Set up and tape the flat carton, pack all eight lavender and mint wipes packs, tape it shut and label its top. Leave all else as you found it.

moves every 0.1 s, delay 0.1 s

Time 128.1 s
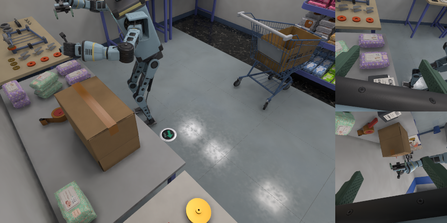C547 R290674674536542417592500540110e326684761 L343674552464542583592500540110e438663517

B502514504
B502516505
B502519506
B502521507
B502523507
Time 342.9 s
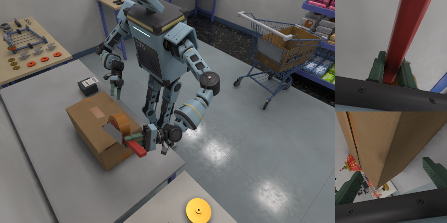C547 R414724496500557418513581557110e373707607 L450670369413470460515408536022e549664443

R490459528501502465500e481479538 L471473520498489510500e491502497
R477466528502502467500e480473544 L473479520501490506500
R464477525503502473500e482468545 L476488519503492502500
R456488522504501479500 L479495520504494499500
R451492520504500482500e495479535 L480497521505495497500
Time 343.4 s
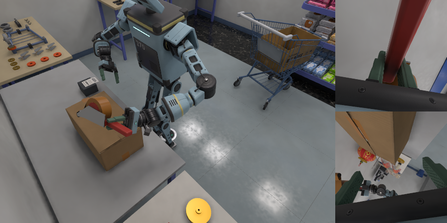C547 R403707511528552419556559558110e364692629 L436659380426461446518410540022e544665441

R449494521505500482500e505498527 L478501524506497494500
R447494523506500481500e509509518 L477504527506498493500
R443493525507500479500e505504510 L475508535506501490500
R438491527509500478500e498495503 L472510544506504486500
R437489528510500478500 L472512554505507484500
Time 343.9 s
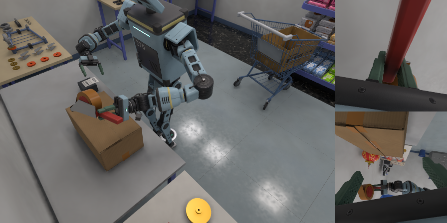C547 R372703523546547425573528562110e366691638 L423661396423479440501405532022e541662440

R438491527510499479500 L473516561505511482500
R454493520507499484500 L477516567503514481500
R480497509 L482515572501517482500
R498500501501500498500 L489512558501515487500
R502501499501500500500 L496504527501507494500
